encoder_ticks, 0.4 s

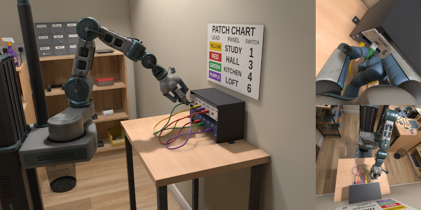R joints -69 77 8 120 -1 14 77, 599 93 978, 62 -7 -78, 5 -99 13, 8, tips 0 -12 157, -15 0 129, 0 14 160, 23 0 97. Torso joints 562. Base. Camera 233 -1149 1372, 18 94 -30, 98 -20 -4
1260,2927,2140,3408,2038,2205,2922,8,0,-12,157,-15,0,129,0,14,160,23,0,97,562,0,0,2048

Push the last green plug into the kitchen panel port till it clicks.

1258,2910,2151,3392,2068,2213,2935,0,0,-2,151,-18,0,127,0,-3,151,24,0,98,562,0,0,2048
